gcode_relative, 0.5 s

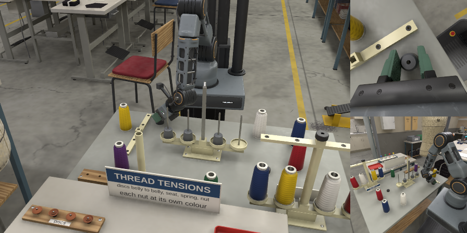R 311 -169 813, -34 -62 -71, -88 48 0, 34. Camera 1496 58 1566, -84 -11 -53, -12 99 -2

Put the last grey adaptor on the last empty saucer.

G91 G1 X24.9 Y41.9 Z69.2 A0.0 B-0.1 C5.5 S30.2
